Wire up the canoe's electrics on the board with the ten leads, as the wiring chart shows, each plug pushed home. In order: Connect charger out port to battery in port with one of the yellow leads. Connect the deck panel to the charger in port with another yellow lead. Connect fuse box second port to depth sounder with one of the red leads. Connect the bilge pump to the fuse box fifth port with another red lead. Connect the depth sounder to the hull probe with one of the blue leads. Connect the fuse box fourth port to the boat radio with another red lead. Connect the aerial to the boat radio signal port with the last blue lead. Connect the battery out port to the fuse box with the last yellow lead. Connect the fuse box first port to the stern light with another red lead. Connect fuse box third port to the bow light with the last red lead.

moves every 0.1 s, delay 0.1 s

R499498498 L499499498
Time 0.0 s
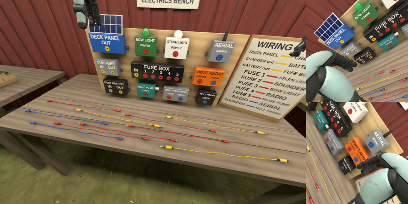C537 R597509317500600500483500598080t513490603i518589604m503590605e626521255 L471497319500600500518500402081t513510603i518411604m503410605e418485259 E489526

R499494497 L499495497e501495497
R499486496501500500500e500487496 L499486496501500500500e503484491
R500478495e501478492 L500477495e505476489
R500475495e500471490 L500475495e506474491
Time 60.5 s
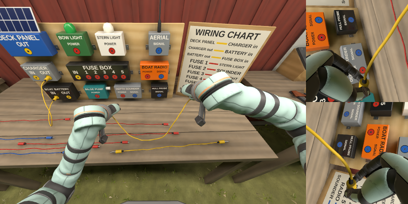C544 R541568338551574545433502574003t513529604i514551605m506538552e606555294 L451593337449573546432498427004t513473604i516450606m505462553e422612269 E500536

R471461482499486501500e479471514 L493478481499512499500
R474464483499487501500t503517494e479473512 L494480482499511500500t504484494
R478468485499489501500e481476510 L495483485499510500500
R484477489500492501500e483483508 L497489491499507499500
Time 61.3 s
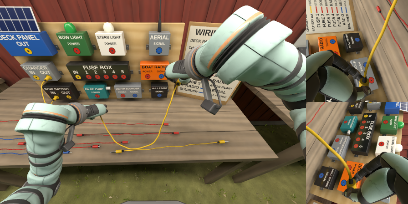C544 R522544327534575556414502551003t513529605i514551605m506538552e595538301 L447581327463574556415499447004t515472604i516450606m505462553e413607271 E500536

hold
hold
hold
L502499499
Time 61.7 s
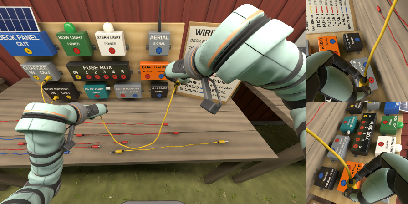C544 R521544327534575556414501551003t513529605i514551605m506538552e595537301 L447581327463574556416499446004t515472604i516450606m505462553e413608271 E500536

R503501499 L504499499
R504501499
hold
hold
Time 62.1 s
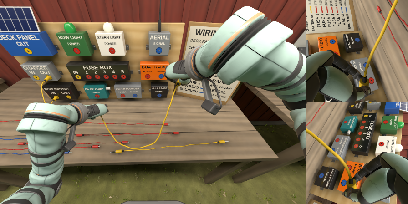C544 R522544327534575556414501551003t513529605i514551605m506538552e596538301 L448581328463574556416499446004t515472604i516450606m505462553e414608271 E500536

hold
hold
B500505500
B501512500
B502520500
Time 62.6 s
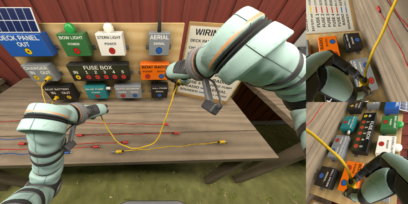C544 R522544327534575556414501551003t513529605i514551605m506538552e595538301 L447581328463574556416498446004t515472604i516450606m505462553e413608271 E500536

B502528500
B503535500
L496499498500500500500 B503542500
B504548501
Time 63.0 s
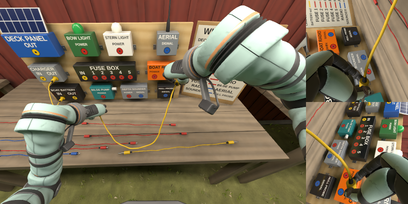C544 R520544327534575556414501551003t513529605i514551605m506538552e594537300 L446581327463574556416498446004t515472604i516450606m505462553e413608269 E500536

B504553501
B504558500
B505562500
B505565501
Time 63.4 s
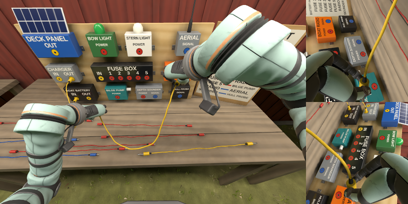C544 R521544327534575556414501551003t513529605i514551605m506538552e596537301 L446581327463574556416498446004t515472604i516450606m505462553e414607269 E500536

B505568501
B505570501
B505570501
B505570501
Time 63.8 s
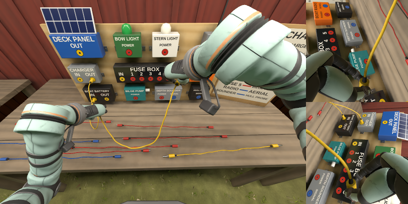C544 R521544327534575556414501551003t513529605i514551605m506538552e597537300 L446581327463574556416498446004t515472604i516450606m505462553e415607269 E500536

B506569500
B506567500
B505564501
B504561501
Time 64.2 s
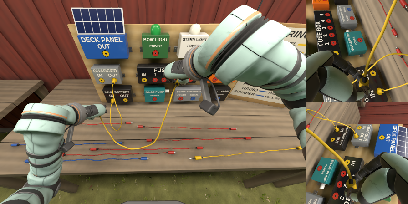C544 R521544327534575556414501551003t513529605i514551605m506538552e597537300 L446581327463574556416498446004t515472604i516450606m505462553e415607269 E500536

R502498498 B504557500
B504551500
B504545501
Rt504517494 B503539501
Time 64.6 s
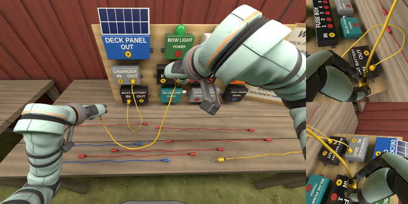C544 R521544327534575556414502551003t513529605i514551605m506538552e597537301 L447581327463574556416498446004t515472604i516450606m505462553e415607270 E500536

B502533500
B502525500
B501518500
B501510500
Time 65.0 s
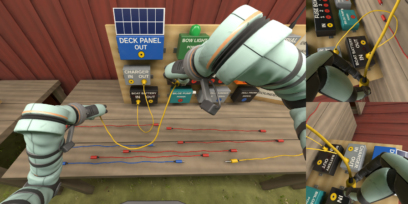C544 R521544327534575556414502551003t516529605i514551605m506538552e595537300 L447581327463574556416498446004t515472604i516450606m505462553e413607270 E500536

Rt500516494
hold
hold
hold
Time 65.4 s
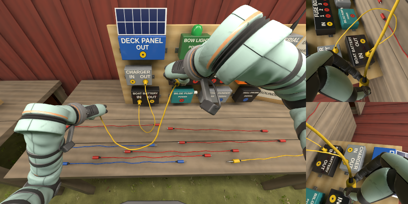C544 R521544327534575556414501551003t515529605i514551605m506538552e593537301 L446581327463574556416498446004t515472604i516450606m505462553e411607270 E500536

hold
hold
hold
hold
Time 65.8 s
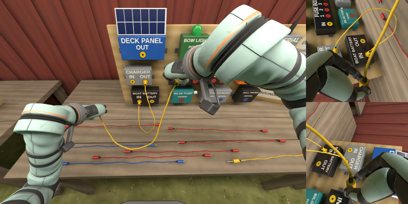C544 R521544327534575556414501551003t515529605i514551605m506538552e593537301 L446581327463574556416498446004t515472604i516450606m505462553e411607270 E500536

hold
Lt503485495i501517493
hold
hold
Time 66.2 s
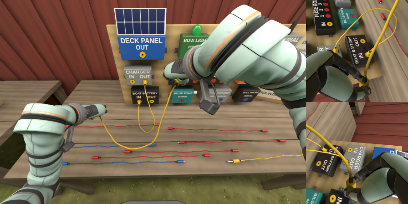C544 R521544327534575556414501551003t515529605i514551605m506538552e593537301 L446581327463574556416498446004t516473604i516450606m505462553e411607270 E500536

R497498502500498500500 L502498502500502500500
R494498506500496500500 L506498506500505500500
R490499512500492501500 L510498512500508500500
R486498518500489501500t499516494 L514497517500511499500
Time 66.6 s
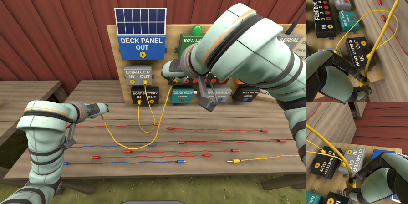C544 R519544329532575558412501547003t515529605i514551605m506538552e592539302 L448581329466574558413498451004t516473604i516450606m505462553e412607271 E500536

R481498523500486501500 L517497522500514499500e514498513
R478498525500484501500 L519497525500516499500e517496515
R477498526500484501500 L520497526500517499500e516494516
R477498526500484501500 L521496526500517499500e516492517
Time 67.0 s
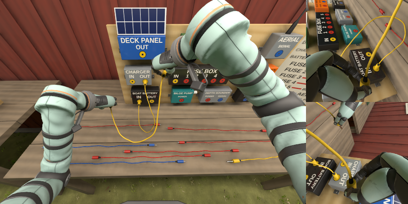C544 R509544340518577562404501526003t513529604i514551605m506538552e584549305 L456581340480575563404499471004t516473604i516450606m505462553e417606276 E500536

R477498525500484501500 L521496526500516499500e516491517
R477497525500486501500 L521497525500515499500e517490517
R477497523501489501500 L521497523500511500500
R477498521501492500500 L521497521501507500500
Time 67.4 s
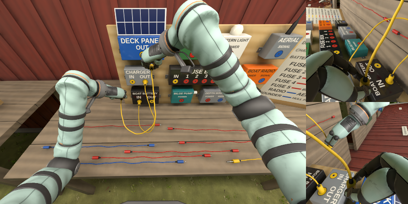C544 R499544352503578563400500504003t513529604i514552605m506538552e573555307 L466580352496576565400500494004t516473604i516450606m505462553e424602283 E500536

R481498517501496500500 L519498518501504499500
R485498513 L515498514
R491497510 L509498510
R496498507 L504498507
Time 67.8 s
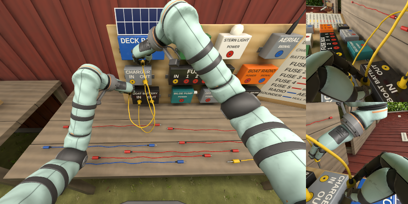C544 R491544360500577563400500499003t513529604i514552605m506538552e564554308 L474580360499576565400500499004t516473604i516450606m505462553e430598288 E500536

R499498504 L502498504
L501498502
R501498500
hold
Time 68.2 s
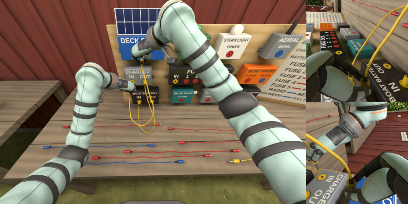C544 R490544362499577564400500499003t513529604i514551605m506538552e562554308 L474580362499575566400500499004t516473604i516450606m505462553e431597289 E500536

hold
R500498498
hold
Rt503516494
R500498498 L499498499
R499497498
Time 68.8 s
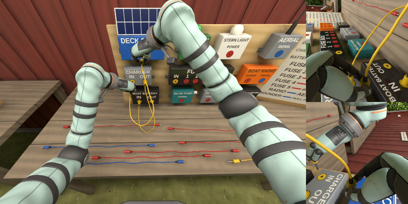C544 R490543362499577564400500499003t514529604i514551605m506538552e562554309 L474580362499575566400500499004t516473604i516450606m505462553e431597289 E500536

hold
L500498498
Lt500485495
hold
R501499500501500500500 L500498501
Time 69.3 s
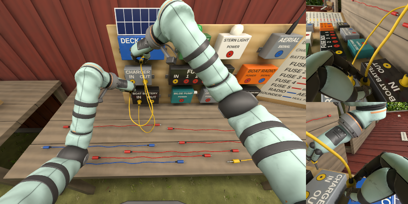C544 R490543362499577564400500499003t514529604i514551605m506538552e562553309 L474580362499575566400500499004t516473604i516450606m505462553e431597289 E500536

R501499504503500500500 L500498504501501501500e506498503
R501500508505501500500 L501498508502501501500
R501500511506501500500 L502498511502501500500
R501500512506501500500 L501497512
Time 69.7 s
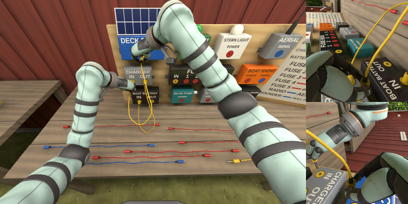C544 R490543364500574567400500500003t514529604i514551605m506538552e562554309 L474580364499574567400500499004t515473604i516450606m505462553e433597290 E500536

R501499509 L500497509501500500500
R501498506 L500498506
R501498504 L500498505501500500500
R501498504 L500498504
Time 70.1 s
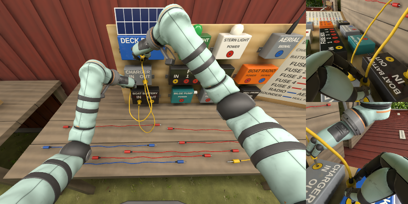C544 R490544369501571570400500500003t514529604i514551605m506538552e561555308 L474579369500574568400500500004t515473604i516450606m505462553e434595292 E500536

R500498503 L500498502
L500498501
hold
hold
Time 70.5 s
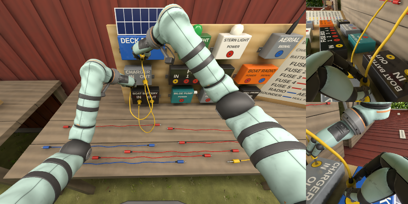C544 R490544371501571570400500500003t514529604i514551605m506538552e560554308 L474579371500573568400500500004t515473604i516450606m505462553e434594293 E500536

hold
Rt501516494i502484494 Lt502485495i500517493
hold
hold
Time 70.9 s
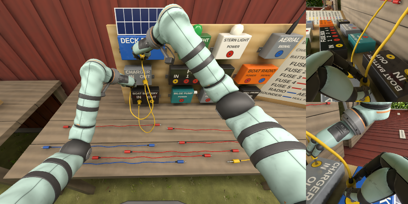C544 R490544371501571571400500501003t514529604i514551605m506538552e560554308 L474579371500573568400500500004t515473604i516450606m505462553e434594293 E500536

hold
hold
hold
hold
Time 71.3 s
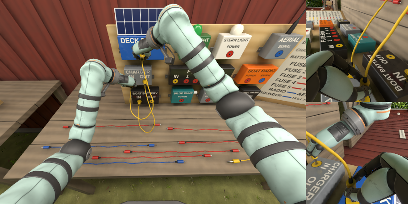C544 R490544371501571571400500501003t514529604i515551605m506538552e560554308 L474579371500573568400500500004t516473604i515450606m505462553e434594293 E500536

R501498501 L500498501
R501499504t502524490i503476489m500500501 L500498504t503476490i503524488m500500501
R500499507t503531484i505469483 L500499506t504469484i505531481
R500499509500500498500t504532483i506468482 L500499509500500502500t503468484
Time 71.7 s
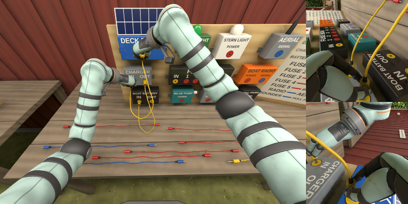C544 R490544372500571570400500500003t514529604i514551605m506538553e560554309 L474579372500573568400500500004t517473604i514451605m505462553e434593293 E500536

R500499511500500494500 L499499511500499507500t502468483
R501501513501500490500 L498501513500499510500m500500499
R502502513501501491500 L498501512500500509500t500467483i507529483
R502501510500501495500 L498501509
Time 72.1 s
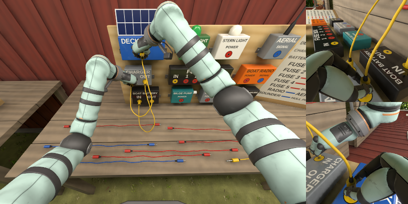C544 R490543377507570571400510500002t516530604i513551605m506538553e557550311 L474579376493573568400490501003t520472604i513452604m505462553e435590298 E500536

R503501510500501504500 L497501509500499496500t498468484i507530483
R504502510500501512500t500531483m500500499 L496502509500499488500
R505503510500501517500 L496503508500499484500t496469484e502511493
R505503510500501517500 L496504508500499483500e504512492
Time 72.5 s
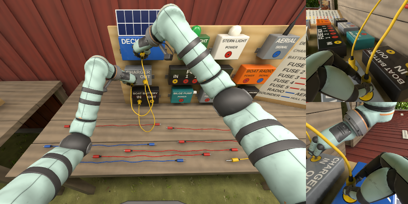C543 R490543378500571571400500500002t517530604i513551605m506538553e557551311 L474579378500573568400500501002t521472604i513452605m506462552e434590299 E500536

R505503510499501514500e505520497 L497504508500499486500t495469484i507531482
R504503510499501510500 L497504508500499490500
R503503509500501506500 L497504508500499494500t494469484i507531481
hold
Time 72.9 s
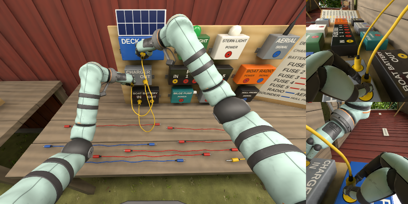C543 R490543378487570570402481500002t517530604i513551605m506538552e560559310 L473579378514572568402518501002t521471604i513452605m506462552e435594296 E500536

hold
R502502510500501496500 L499503509500499504500t493469484
R502502510500501492500 L500503509499499508500
R502502509500501488500 L501503508499499512500t500470484i506529483
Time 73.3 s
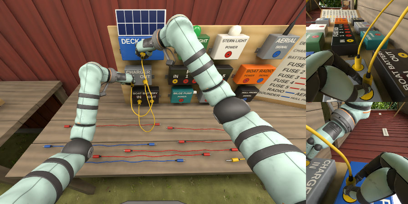C543 R490543378488570571401484499002t518530604i513551605m506538552e560560310 L473578378512572569401516501000t513466602i514455604m506462552e435594296 E500536

R501503509500501484500 L500506507499499516500t507481489i506526484
R501502509500501483500 L498505506499500518500t507487493i505523486
R501502509500502484500 L497505506499500517500t504510506i499493502m500501510
R502502509500502489500 L496505506499499510500t505507505
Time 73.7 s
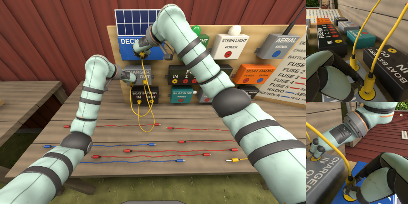C543 R490543378503571571400506499001t518530604i513552605m506538552e556552311 L474578379496573568400493501000t508458599i514457603m506462553e435589299 E500536

R503502509500501496500 Lt504504504
R504502509500501506500 L498504505500500494500t504500500i500503499
R505503509500501513500 L498505504500500487500t503498499i501507498m500500499
R505503508500501516500 L497505504499500484500e502513491
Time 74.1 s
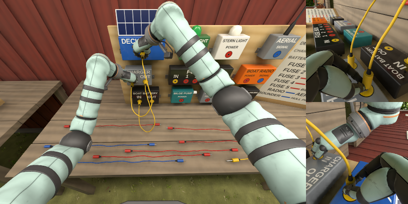C544 R490543378503571571400505499002t518530604i513551605m506538552e556550311 L473578379497573569400495500000t510463603i513451605m506463562e435588299 E500536

R505502507500501516500 L497505504499500484500i501506498m500500498
R505502506499501513500 L498505504500499487500i501505499
R504502505499501510500 L498504503500499491500
R503502505t501531483i507468482 L499504503500500495500
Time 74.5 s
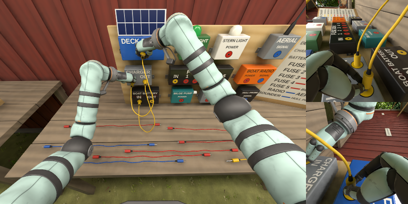C544 R491544378488570570401484499002t517530604i513552605m506538552e560558310 L473578379512572568401516500000t509463602i513451605m506463560e435592296 E500536

hold
hold
R502501506500501497500
R502501506500501493500
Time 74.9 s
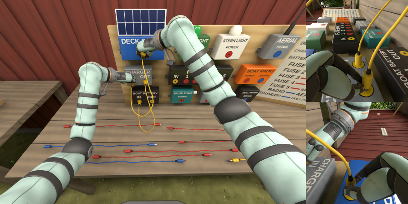C544 R491544379486570570402481499002t518530604i513552605m506538552e561560309 L473578379514571569402519500000t509462602i513450605m506463560e435593295 E500536

R501502507500501488500
R500501508500501484500
R501501508500501483500
R501501508501501483500
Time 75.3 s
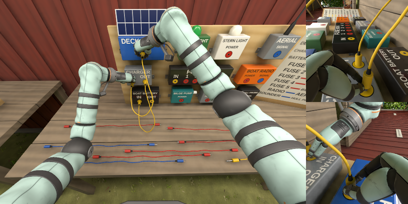C544 R490544380500571571400500499002t518530604i513551605m506538552e557553311 L473578379514571569402519500000t509463602i513450605m506463560e435593295 E500536

R501501507501501486500
R502501507500501490500
R503501507500501494500
hold
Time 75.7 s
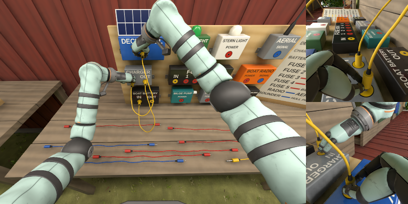C544 R490543380512569571402518499002t520530604i513551605m506538552e553546311 L473578379514571569402519500000t509463602i513450605m506463560e435593295 E500536

hold
R504502505500502502500t498517493i503483493 Lt504500500
R504502504500502504500t499500500i500499500 L500503502t504507501i500500499m500500501
R504501503500501507500t500499500i500501500 L501502501t503514502i499494500m500500502
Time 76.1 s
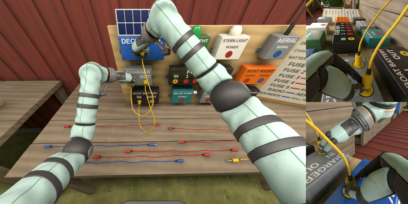C544 R490543380512569571401516500002t520530604i513552605m506538552e553546311 L473578379514571569402519500000t509463602i513450605m506463560e435593295 E500536

R503501500500501509500t500498500i500501500 L501501500t503516502i499492500
R501500496500500509500t500498500i500500499 L501499498t503515502i499493500
R501497493500500508500t500497500i500501500 L501496495502500501500t502508501
R501495491500500506500t498493500i500505500m500499504 L501496491507499503500t501502500i500499500
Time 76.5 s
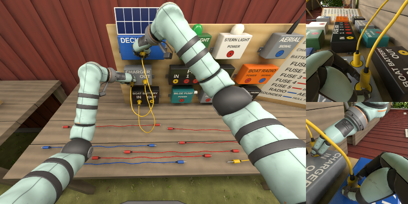C544 R490544378503571571400504500005t519527604i513554605m506538552e556550308 L473579377514572568402519500014t512479604i513443605m506463562e435593292 E500536

R501493491500500503500t496494500m500499505 L501498489512498504500t500499500e497513488
R501494493t495496500i500503500m500500505 L502501490514499505500e492515486
R500495495t496498500i500500501m500500505 L502503492515499506500e495516484
R500496495t497499500i500499500m500500505 L502503492516498506500e500517483
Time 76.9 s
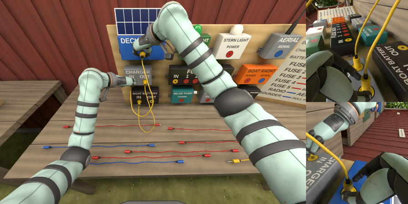C544 R490542376500571571400500500013t515522604i513558605m506537557e558552309 L473579374508559580401512501014t513479604i513442605m506463562e433599288 E500536

R501495494 L502502491516498505500e497516482
R501494494 L502503490516499506500e491514482
R500493494 L502502491515499506500e494513483
R500495495m500500501 L502502493512499504500
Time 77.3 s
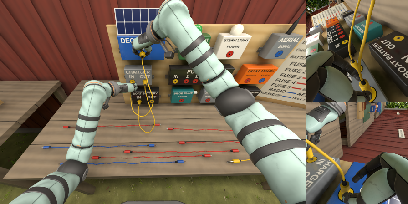C544 R490540374500571571400500500013t513521604i513557605m506537562e558551309 L473580371501538592400503500014t513479604i513442605m506463562e431606280 E500536

R501497496 L501501495509499503500
L501500497505499502500
L501499498
hold
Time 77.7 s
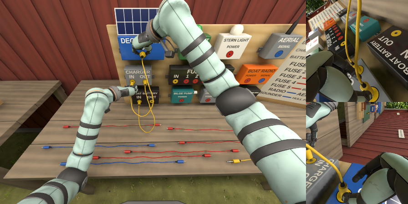C544 R490539373500571571400500500013t513521604i513557605m506536562e559550309 L474580370499528596400499499014t513479604i513442605m506463562e431610275 E500536

R500498498
Lt500498500i500502500
L500499497t500495500i500504500
L500499496i500504500
L501499497t500496500i500504500
L501499497t500496500i501504500
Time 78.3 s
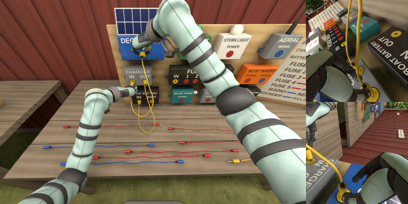C544 R490539373500571571400500500013t513521604i513557605m506536562e559550309 L474581369499528596400499499009t513475604i513445605m506463562e431610275 E500536

Lt500496500i501504500
Lt499496500i500504500
Lt500498500i500503500
Lt501488496i502512496m500500499
